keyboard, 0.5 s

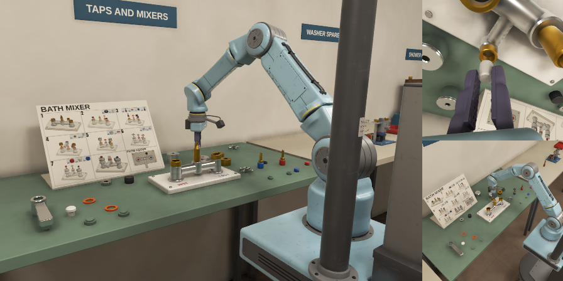R -49 277 1208, 0 100 0, -19 0 -98, 14. Base. Camera 397, 0 21 98, 100 -1 0

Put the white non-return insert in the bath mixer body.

> f20 s1 x5
